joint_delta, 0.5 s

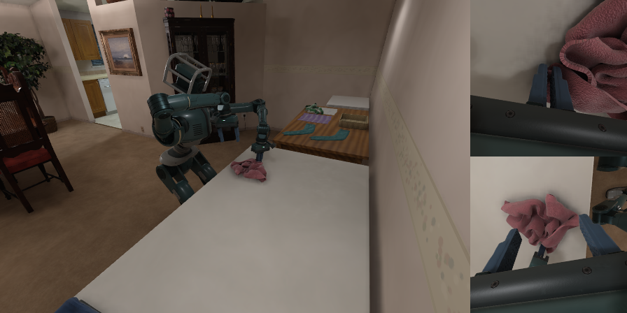R joints 136 35 -108 116 -61 81 -23, 375 -106 1005, 16 2 -99, -98 -12 -17, 80. L joints 97 32 -105 98 99 -74 38, 455 98 796, -4 -9 -100, -45 -89 10, 6. Torso joints 262. Base. Camera 908 -965 1422, -45 77 -46, 87 50 -2

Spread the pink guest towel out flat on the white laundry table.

R497536504499510500478500 L539494489525494492530501 T498 B500500500
